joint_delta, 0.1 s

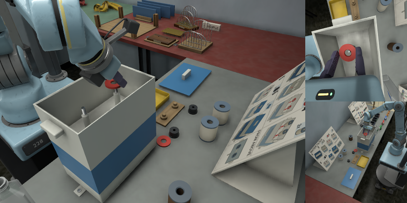R joints 22 12 26 120 17 63 52, 443 102 252, -2 53 -85, 100 4 0, 43. Torso joints 456. Camera 756 -162 516, -50 60 -63, 78 63 -2

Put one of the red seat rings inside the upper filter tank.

R497507500508508484498495
